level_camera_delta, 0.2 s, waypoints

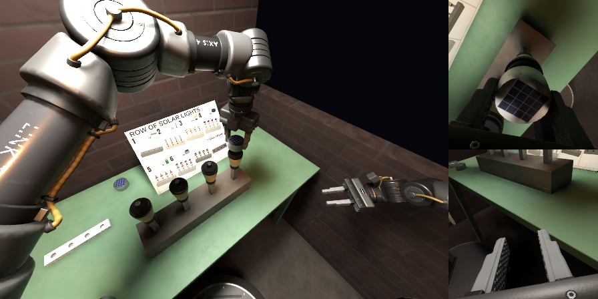R 391 562 302, -95 32 5, 2 -8 100, 35. L 42 377 412, -3 100 -1, 85 2 -53, 58. Base. Camera 660, 0 71 70, 100 0 0

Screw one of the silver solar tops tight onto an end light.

R500500500 L500506500500500500490 B500500500
